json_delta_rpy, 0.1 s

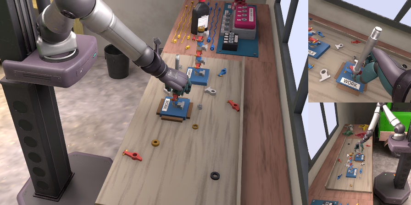R 487 90 125, -1 38 -93, 100 3 0, 35, tips 15 12 124, 15 81 126, 6 43 69, -10 40 59, -22 40 53. Base. Camera 661 -987 864, -20 78 -59, 97 24 0

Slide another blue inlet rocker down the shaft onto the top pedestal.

{"arm": {"grip": 0.38, "ring": {"ring_x": 0.3, "ring_y": 1.0, "ring_z": 2.5}, "little": {"little_x": 0.2, "little_y": 0.2, "little_z": 4.5}}}
